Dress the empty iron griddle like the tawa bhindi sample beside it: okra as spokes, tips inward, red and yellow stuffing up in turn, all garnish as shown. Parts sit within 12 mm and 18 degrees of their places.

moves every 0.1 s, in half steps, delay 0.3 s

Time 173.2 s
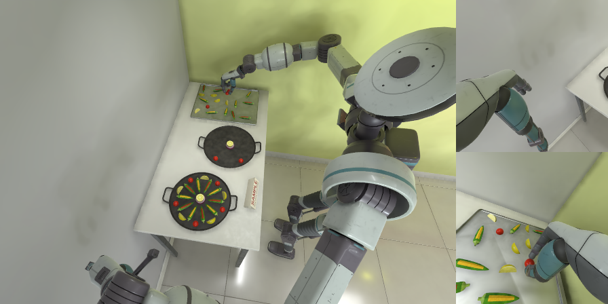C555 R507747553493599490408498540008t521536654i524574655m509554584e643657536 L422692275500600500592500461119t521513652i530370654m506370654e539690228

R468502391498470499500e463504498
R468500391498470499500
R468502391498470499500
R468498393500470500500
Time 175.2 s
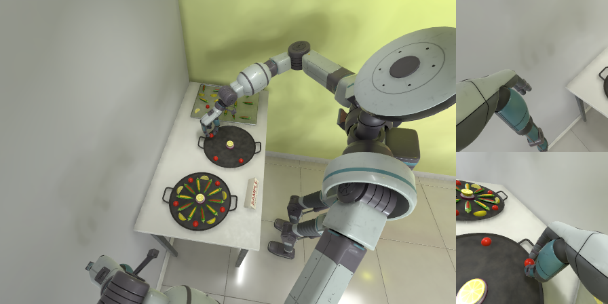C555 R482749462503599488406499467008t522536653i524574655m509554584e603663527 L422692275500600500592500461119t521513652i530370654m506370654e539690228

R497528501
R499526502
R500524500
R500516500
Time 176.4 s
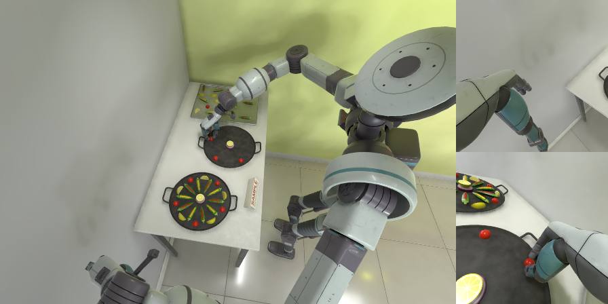C555 R482759462503599488406499467008t522536653i524574655m509554584e601668526 L422692275500600500592500461119t521513652i530370654m506370654e539690228

hold
Rt500499500
Rt501499500i500501500
Rt500496500i499503500
Rt500494500i499505499
Rt500494500
Rt501495500i500502500
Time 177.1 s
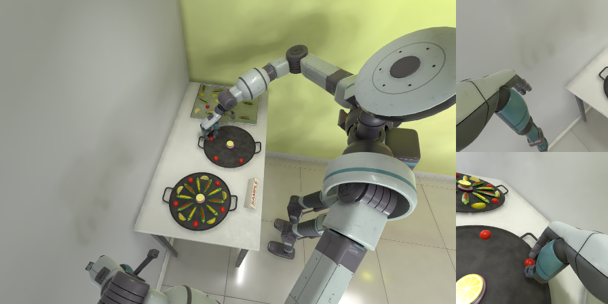C555 R481758462503599488406499467010t521535653i524576656m509554584e601668526 L422692275500600500592500461119t521513652i530370654m506370654e539690228

R500500500t501496500
R500486500i500499500
R499468502499502502500i500499500e506480506
R499446516499504502500t500502500i500501500m500500503
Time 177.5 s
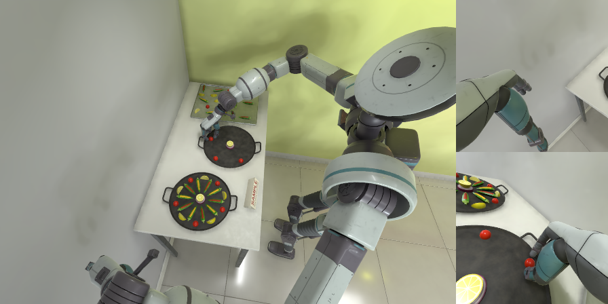C555 R482759462503599488406499467017t521530653i523581655m509554584e601668526 L422692275500600500592500461119t521513652i530370654m506370654e539690228

R499438535500506500500t500504500
R500450565500514500500t499505500
R497470592500524500500t499505500m500500503
R497490606500532500500e536488514
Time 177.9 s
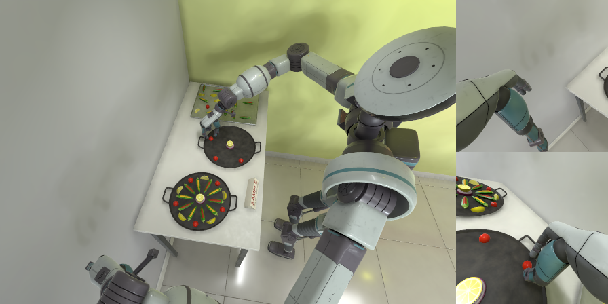C555 R481753463502599488405498468019t522528653i523581655m509554584e603665527 L422692275500600500592500461119t521513652i530370654m506370654e539690228

R495496606500536500500m500500503e530488512
R496500602500536500500m500500503e527494509
R496498597500536500500e525498506
R498498596502538501500m499500503e522498505
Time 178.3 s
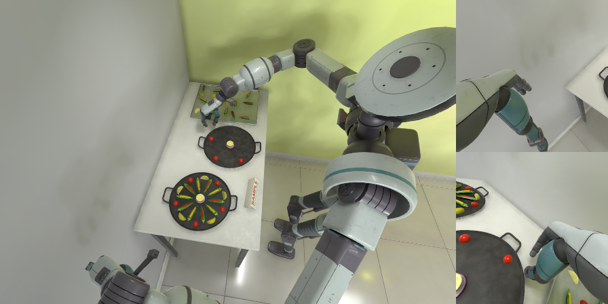C555 R481745480500599488401498483013t521534653i523582655m509554588e610661530 L422692275500600500592500461119t521513652i530370654m506370654e539690228

R498502596502538501500e516500503
R497502600502538501500e511502504
R496500604500536500500e508500502
R497504600500532500500
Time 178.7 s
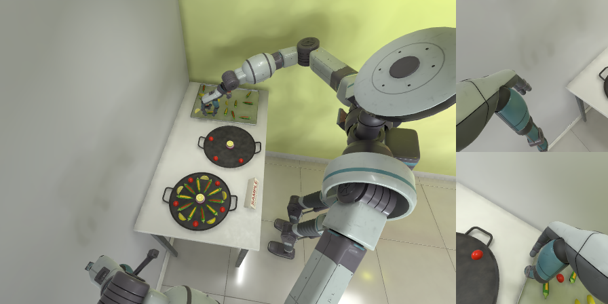C555 R479745501497599487400498510013t521534653i523582655m509554591e615660532 L422692275500600500592500461119t521513652i530370654m506370654e539690228

R496502596502528501500
R499514575503520499500
R500520552503512499500
R498516527
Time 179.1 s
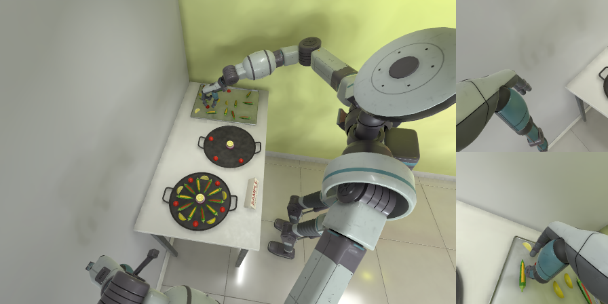C555 R478745522494599488406498535013t521534653i523582655m508554593e617661532 L422692275500600500592500461119t521513652i530370654m506370654e539690228

hold
hold
hold
R493508496t500499500i500501499
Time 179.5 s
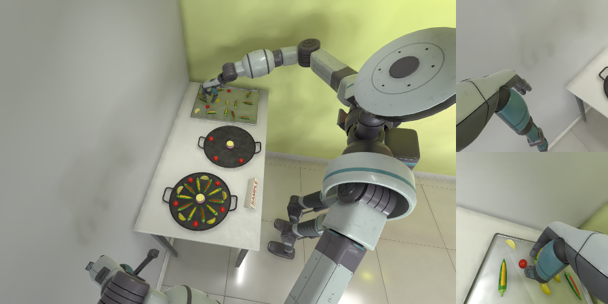C555 R478748534494599489410499544013t521535653i523582655m508554593e616662532 L422692275500600500592500461119t521513652i530370654m506370654e539690228

R485514495t500497500i499503499
R481524494i499503500
R485528495e481508494
R493532496e487508496
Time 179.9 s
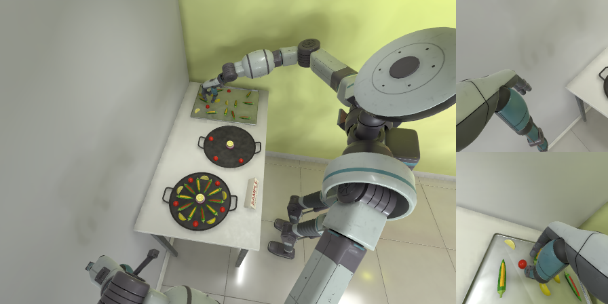C555 R477748534493599490410498544013t521534653i523582655m508554593e615663532 L422692275500600500592500461119t521513652i530370654m506370654e539690228

R498528499e493510496
R500526500e495512496
R500522500e497508497
R501518498
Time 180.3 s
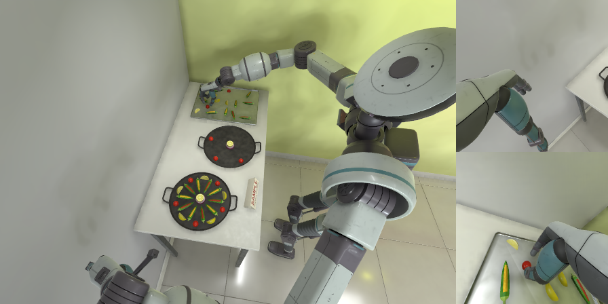C555 R474754533494599490410499544017t521532653i523585655m508554593e611665530 L422692275500600500592500461119t521513652i530370654m506370654e539690228

R498510499
hold
hold
hold
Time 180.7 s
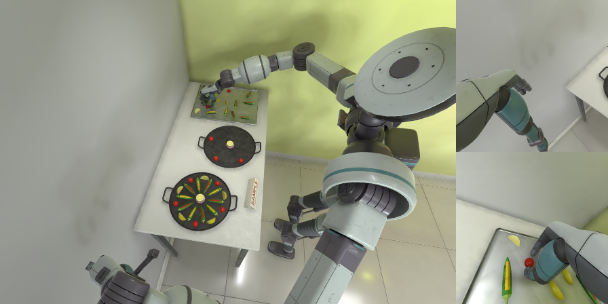C555 R474759533494599490410499544017t521532653i523585655m508554593e611667530 L422692275500600500592500461119t521513652i530370654m506370654e539690228

hold
Rt500504500i500496500
Rt501506500i501495500
Ri501494500
Rt500505500i500494500
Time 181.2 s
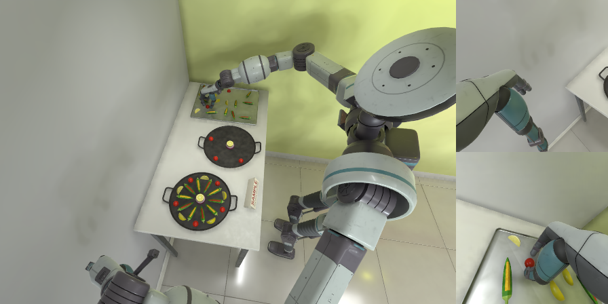C555 R474759533494599490410499544018t521531653i523584655m508554593e610667530 L422692275500600500592500461119t521513652i530370654m506370654e539690228

Rt500504500i500495500
Rt500504500i501494500
Rt500502499i500497499
Rt501505498i501495498m501500497
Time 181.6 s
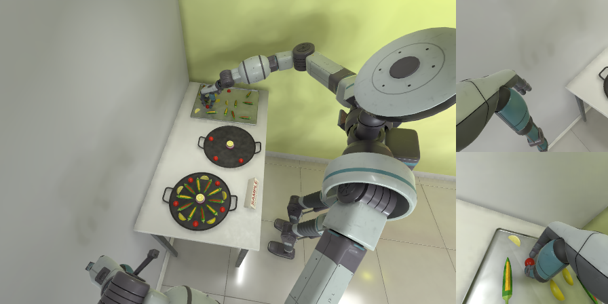C555 R474759532494599490410499544009t521536653i523578655m508554593e610667530 L422692275500600500592500461119t521513652i530370654m506370654e539690228

R502496501m501499496
R502480501t501506499m500500496
R504456495t500506499m500500496
R513438481499496502500
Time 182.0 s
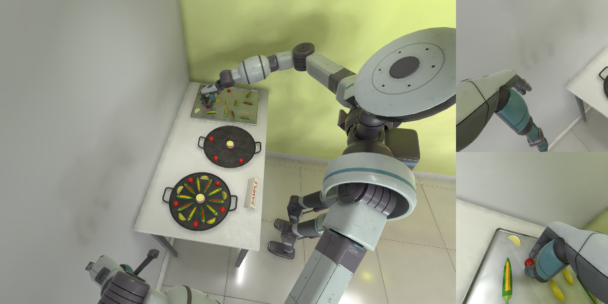C555 R474759532494599490410499544008t521536653i524575655m509554591e610667530 L422692275500600500592500461119t521513652i530370654m506370654e539690228

R530440459500492500500i500495499m500500496
R551458434500484500500e552474515
R563480415500478500500e556480514
R567492410498474499500t501505499m500501498e555486512
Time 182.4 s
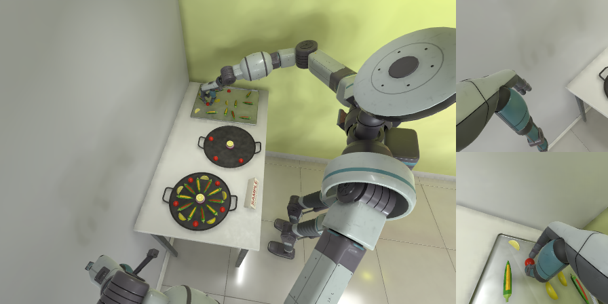C555 R476749530493599490409498542007t521538653i524576655m509554587e613664531 L422692275500600500592500461119t521513652i530370654m506370654e539690228

R568502408499470497500e552492508
R566502408498468499500e548492507
R568502408498466499500
R568504408499468497500
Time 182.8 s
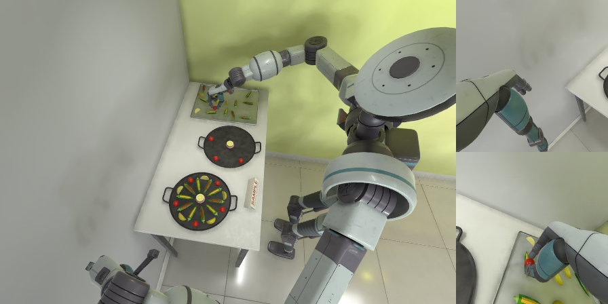C555 R489745513494599490404498528007t521538653i524575655m509555583e625660534 L422692275500600500592500461119t521513652i530370654m506370654e539690228

R565502410499472497500
R562506413496476499500
R553514427496480499500e523498501
R538524447498488499500
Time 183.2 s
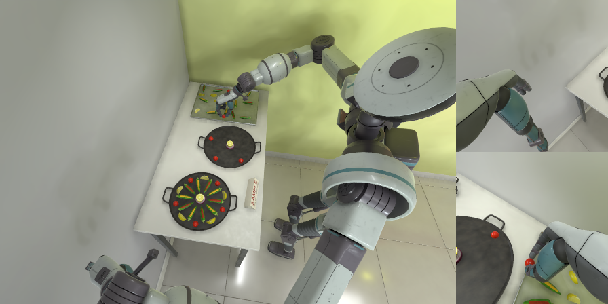C555 R503745495497599489400498506007t521538653i524575655m509555583e634659535 L422692275500600500592500461119t521513652i530370654m506370654e539690228

R523526468499494497500
hold
R501504496498498499500
R500500500
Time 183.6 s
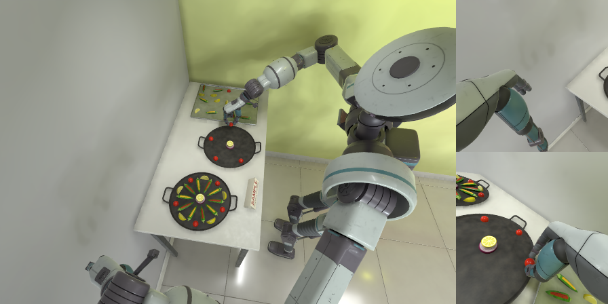C555 R513749481498599488400498494007t521538653i524575655m509555583e640659536 L422692275500600500592500461119t521513652i530370654m506370654e539690228

hold
R500506500
R497516501
R497526501
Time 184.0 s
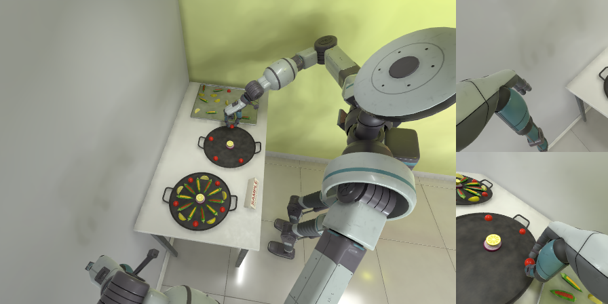C555 R514750480499599488400498493007t521538653i524575655m509555583e640660536 L422692275500600500592500461119t521513652i530370654m506370654e539690228

R497530501
R500528500
R500526500
R500520500
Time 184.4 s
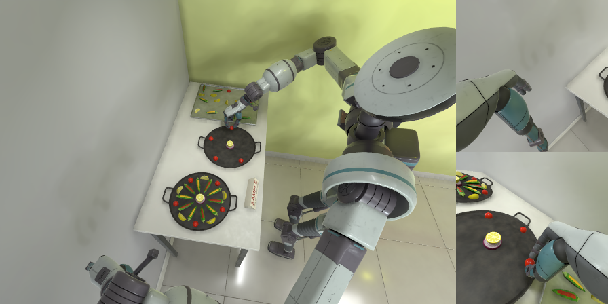C555 R514753480499599487400498493007t521538653i524575655m509555583e639661535 L422692275500600500592500461119t521513652i530370654m506370654e539690228

R500514500
hold
hold
R500502500
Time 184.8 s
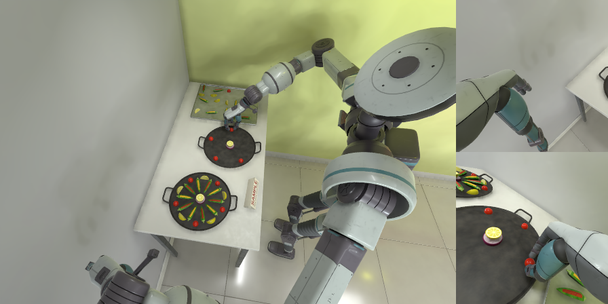C555 R514758481499599487400498493007t521538653i524575655m509555583e638663535 L422692275500600500592500461119t521513652i530370654m506370654e539690228

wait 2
Rt501502500i500498500
Rt500499500i500499500
Ri500501500
Rt500499500
Rt500499500i500501500
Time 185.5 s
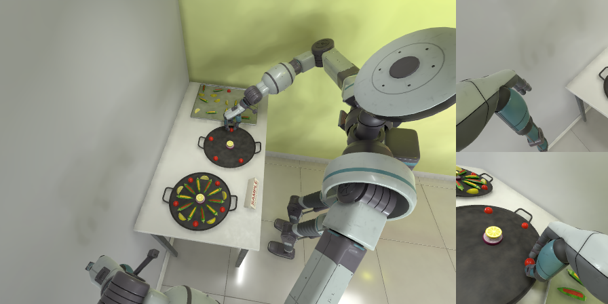C555 R514759481499599488400498493008t521537653i524576655m509555583e637664535 L422692275500600500592500461119t521513652i530370654m506370654e539690228

Rt500498500i500501500
Rt500496500i499503499
Rt500495500i499504499
Ri499503500
Rt500496500i500501500
R500492500i500499500
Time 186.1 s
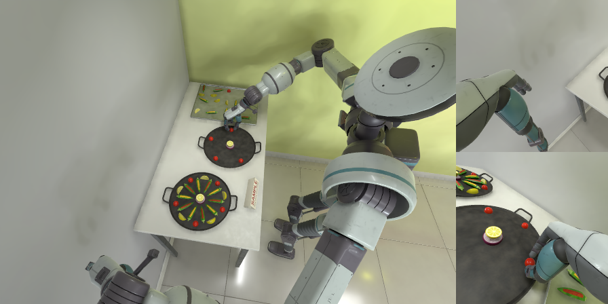C555 R514759481499599488400498493011t521535653i523579655m509555583e637664535 L422692275500600500592500461119t521513652i530370654m506370654e539690228

R500478500
R499456508500502500500t501500500i500501500m500500502
R501442523500504500500t501503500m500498504e520470504
R502442551500510500500m500498505e532470504
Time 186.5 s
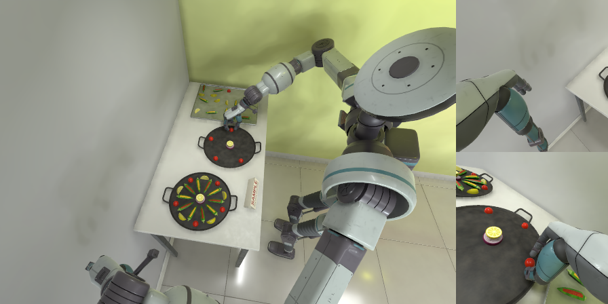C555 R514758481499599487400498493016t521531653i523580655m509555583e638664535 L422692275500600500592500461119t521513652i530370654m506370654e539690228

R503460581500520500500m500499505e537476504
R505482602500528500500m500500503e537486502
R505494609500532500500m500500503e534492500
R505496607500536500500m500500503e528496499
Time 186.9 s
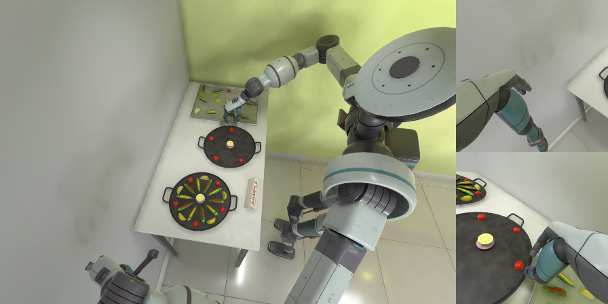C555 R514747488498599488400498498013t522534653i523582655m509553587e642659536 L422692275500600500592500461119t521513652i530370654m506370654e539690228

R505500602500538500500m500501502e521498499
R504502598502538501500m500501502
R503502594503538499500m500501501
R504500592503538499500
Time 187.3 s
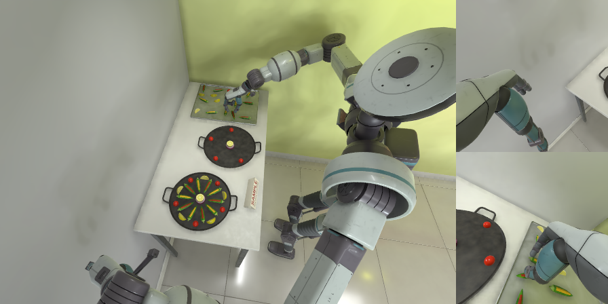C555 R514745510496599488402498522013t522534653i523582655m509553591e649657536 L422692275500600500592500461119t521513652i530370654m506370654e539690228

R504500592502538501500
R503502594502536501500
R503502595502536501500e494498500
R503500600500538500500e489498501
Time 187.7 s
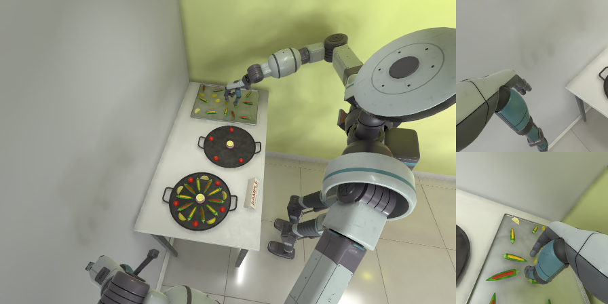C555 R515745529493599490412499547014t522534653i523582655m509554592e651657536 L422692275500600500592500461119t521513652i530370654m506370654e539690228

R502500604502538501500e485500501
R504504604503534499500e483506501
R503502602503530499500e479502501
R503506587502522501500
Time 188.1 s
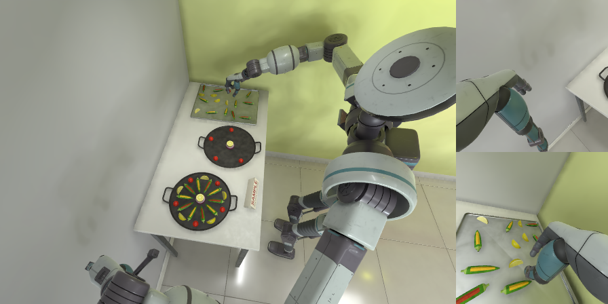C555 R515745550490599491428499569014t522534653i523582655m509554592e651657536 L422692275500600500592500461119t521513652i530370654m506370654e539690228

R502518566502514501500
R500518538502508501500
R499510516
hold
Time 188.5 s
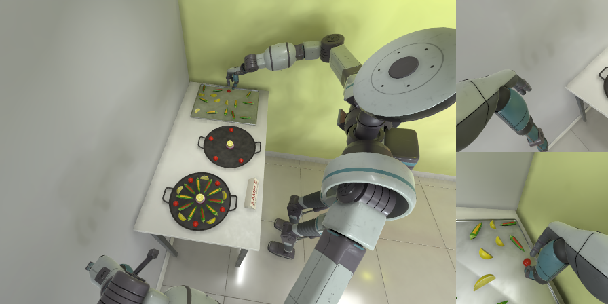C555 R515746570489599494442499581014t522534653i523582655m509554592e647657536 L422692275500600500592500461119t521513652i530370654m506370654e539690228

hold
hold
R493508502t499497501i499503500
R486516504
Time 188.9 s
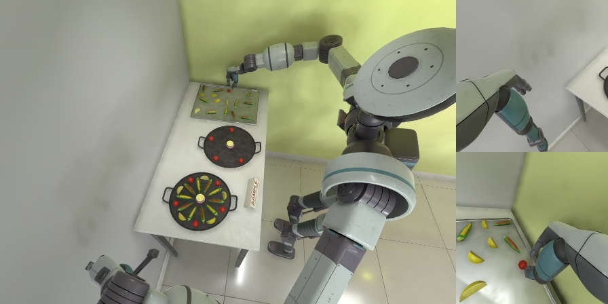C555 R515748573488599494444498583014t522534653i523582655m509554592e645659536 L422692275500600500592500461119t521513652i530370654m506370654e539690228

R484524503
R487528502501500498500i500501500
R493532502
R498530499
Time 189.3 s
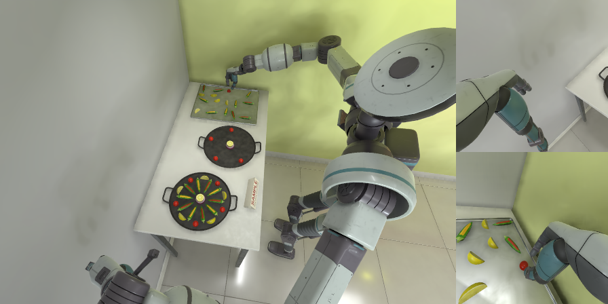C555 R513750574488599495444498583017t521531653i523584655m509554593e644659536 L422692275500600500592500461119t521513652i530370654m506370654e539690228

R502526501
R500520500
R500516500
R500510500
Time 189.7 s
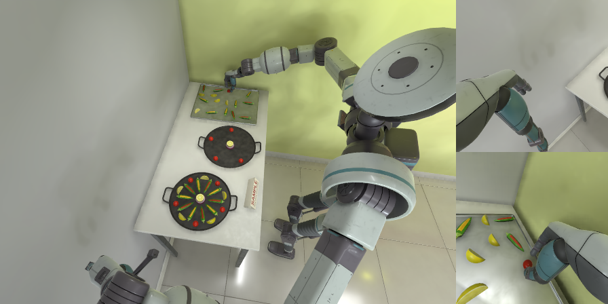C555 R512756574489599495444498583018t521531654i523585655m509554593e640662535 L422692275500600500592500461119t521513652i530370654m506370654e539690228

hold
hold
Rt501500499
hold
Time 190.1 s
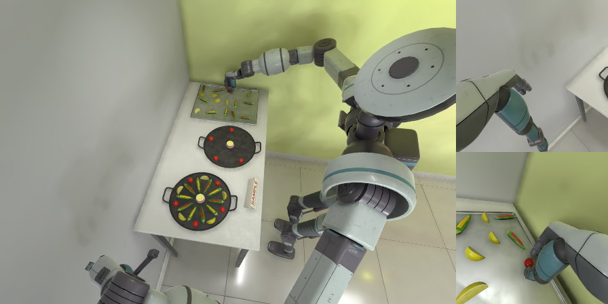C555 R512759574489599495444498583018t521531654i523585655m509554593e639663535 L422692275500600500592500461119t521513652i530370654m506370654e539690228

Rt500503500i500499500
Rt500504500i500496500
Ri500496500
Rt500505500i500495500
Ri500495500
Rt500504500i500495500
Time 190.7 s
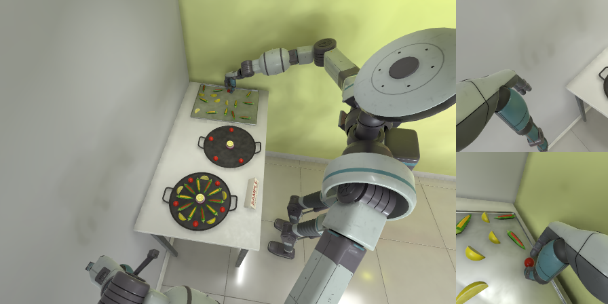C555 R512759574489599495444499583016t521532653i523582655m509554593e639663535 L422692275500600500592500461119t521513652i530370654m506370654e539690228

Rt500505500i500495500
Rt500505500i501495500
R499504502t500502499i500498499
Rt501505498i501496498m500500498
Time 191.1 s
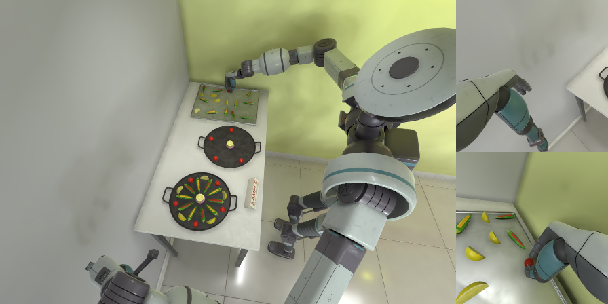C555 R512759574489599495444499583010t521535653i523577655m509554593e639663535 L422692275500600500592500461119t521513652i530370654m506370654e539690228

R500502500m500499496
R500488500t501506499i501496499
R501470498m500500496
R502446486499502502500m500500496e516476503
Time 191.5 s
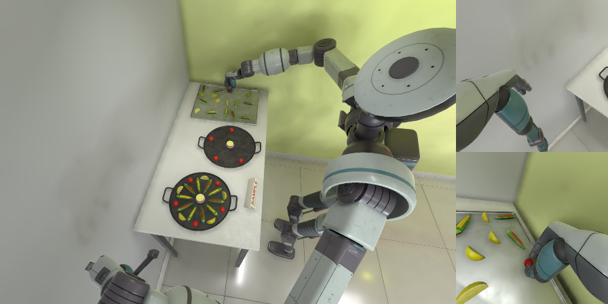C555 R512759574489599495444499583008t521536653i524575654m509554591e639663535 L422692275500600500592500461119t521513652i530370654m506370654e539690228

R508438469i500495499
R514446437500502500500m500501497
R523470411501504498500
R523486396500506500500
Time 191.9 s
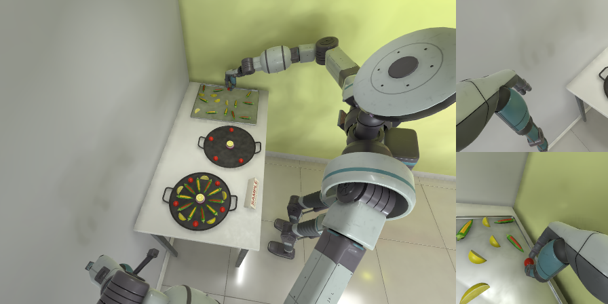C555 R512751572489599495445498583007t521537653i524575655m509554586e641661536 L422692275500600500592500461119t521513652i530370654m506370654e539690228

R525496392498506499500
R525504390499506497500e513496500
R525502390499506497500
R523500390498508499500
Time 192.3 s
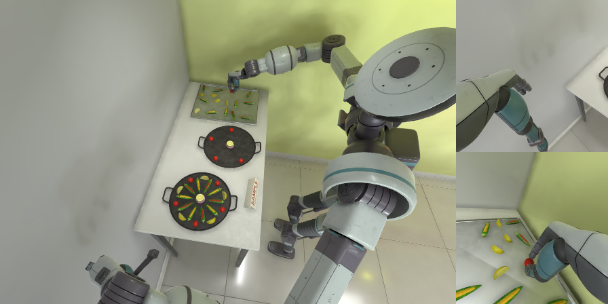C555 R517745554488599496447497585008t521537653i524575655m509555584e649658536 L422692275500600500592500461119t521513652i530370654m506370654e539690228

R526502388498508499500
R526502388498508499500
R523502390499508497500e479504501
R523504390499508497500
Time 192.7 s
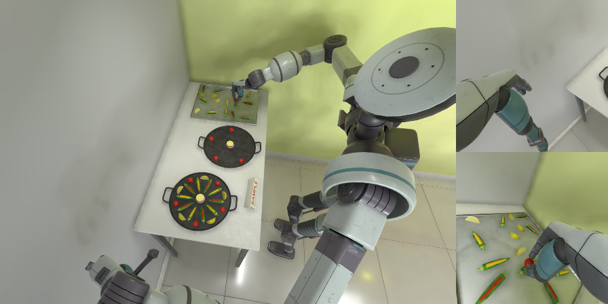C555 R523745532488599496452498588008t521537653i524575655m509555584e651658536 L422692275500600500592500461119t521513652i530370654m506370654e539690228

R523502390499508497500
R525502390499508497500
R525502390499508497500
R523502390498508499500e443526494
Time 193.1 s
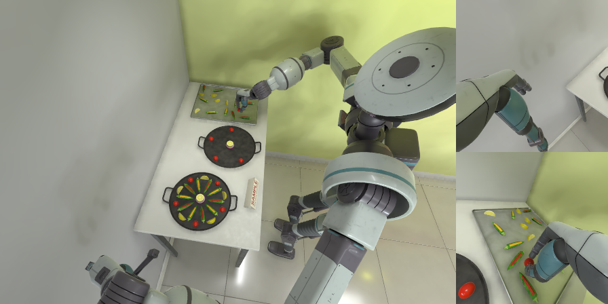C555 R528745509488599497457498590008t521537653i524575655m509555584e648660536 L422692275500600500592500461119t521513652i530370654m506370654e539690228

R523504390501508498500e434526495
R523502390501506498500e425530490
R523502390499506497500e423536485
R524506394499506497500e420540480
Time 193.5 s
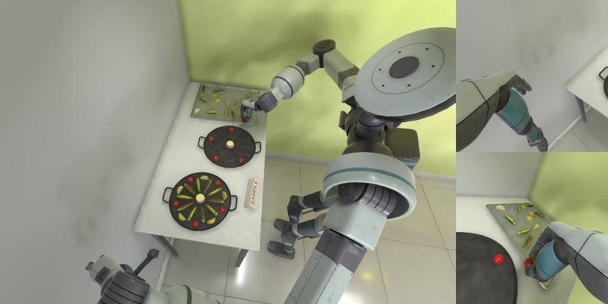C555 R534745487487599497463498593008t521537653i524575655m509555584e639665535 L422692275500600500592500461119t521513652i530370654m506370654e539690228

R521510402e421542477
R518522424501502498500e436542477
R510526449e456536481
R504520474498502499500e476520490
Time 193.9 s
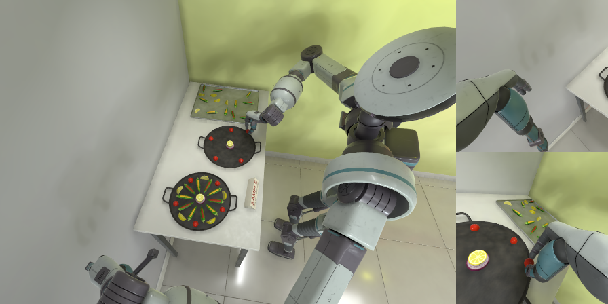C555 R539746465487599498467498594008t521537653i524575655m509555584e625672532 L422692275500600500592500461119t521513652i530370654m506370654e539690228

hold
hold
hold
R499510504
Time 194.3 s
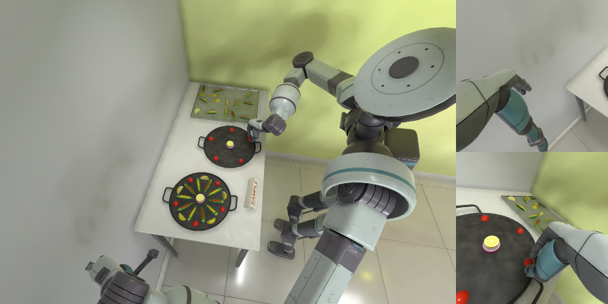C555 R542750456487599498468498595008t521537653i524575655m509555584e615679528 L422692275500600500592500461119t521513652i530370654m506370654e539690228

R498522506501500498500
R499530504
R499530502
R499526502
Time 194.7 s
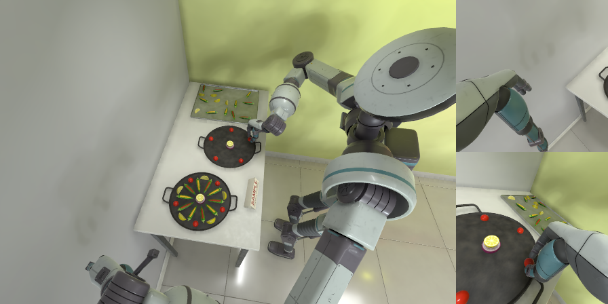C555 R541751456488599497468498595008t521537653i524575655m509555584e615679528 L422692275500600500592500461119t521513652i530370654m506370654e539690228

R502522501
R502516501
R500512500
hold
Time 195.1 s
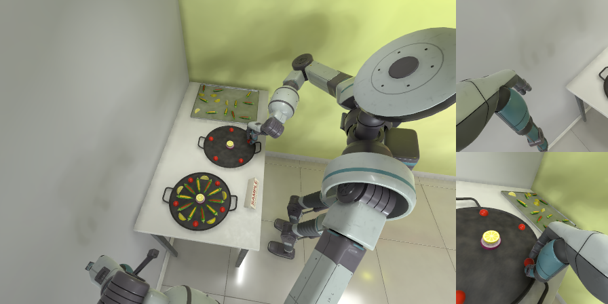C555 R541757457489599498468498595008t521537653i524575655m509555584e615682527 L422692275500600500592500461119t521513652i530370654m506370654e539690228

hold
hold
Rt500502500i500498500
Rt500499500i500499500
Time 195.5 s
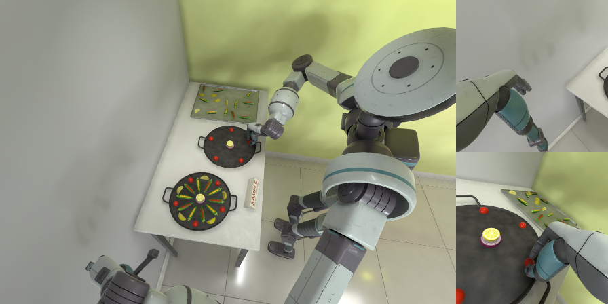C555 R541759457488599498468499595007t521537653i524575655m509555584e616683527 L422692275500600500592500461119t521513652i530370654m506370654e539690228

Ri500501500
Rt500499500
Rt500499500i500501500
Rt500498500i500502500
Rt500496500i499503500
Rt500495500i499503499
hold
Rt501496500i500501500
R500492500
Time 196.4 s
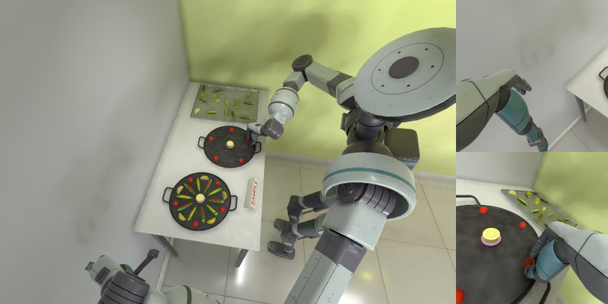C555 R541759457488599498468499595011t521535653i523579655m509555584e616683527 L422692275500600500592500461119t521513652i530370654m506370654e539690228

R500476500e499484504
R494456506t500500501i500501500m500500503e499472508
R485440520t500503501m500501504e505462512
R469446543500504500500m500501504e512462514
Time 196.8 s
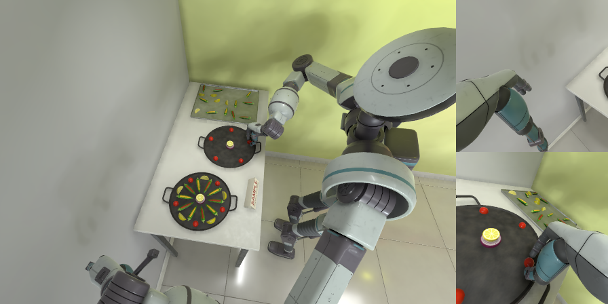C555 R542758457489599498468499595016t522531653i523580655m509555584e616683527 L422692275500600500592500461119t521513652i530370654m506370654e539690228

R451460568500508500500m500500503e517464514
R436480586500512500500m500500503e516470509
R432494592500512500500e510478508
R432498593500514500500m499500503e503482505
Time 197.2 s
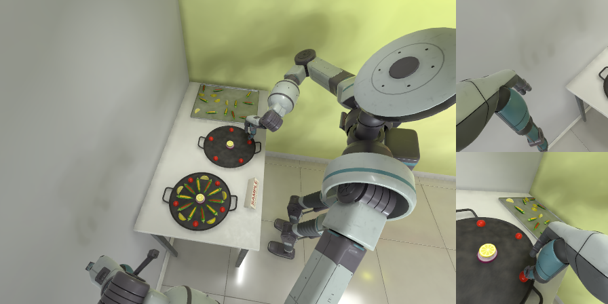C555 R537747463488599498469498595015t522533654i523581655m509555588e617676529 L422692275500600500592500461119t521513652i530370654m506370654e539690228

R434502592500516500500e495488503
R432498593501518503500e488490498
R432500592501518503500m500500501e482494496
R432500592501518503500e477496494
